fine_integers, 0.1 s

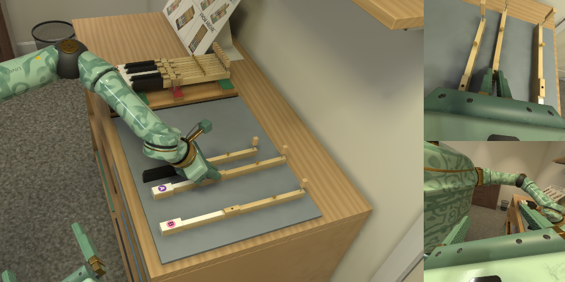R 396 -62 241, -41 91 -7, 83 41 38, 110. L 718 268 45, 66 19 -73, 29 -96 0, 11. Base. Camera 552 -405 814, 16 71 -69, 99 -12 10
39560,-6171,24073,-6524,-16542,-11530,11000,71847,26793,4517,-27986,-4094,-11062,1115,0,0,0

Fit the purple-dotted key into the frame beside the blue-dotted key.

39569,-6176,24068,-6523,-16544,-11531,11000,71829,26853,7237,-27991,-4090,-11067,25,5,-1,0
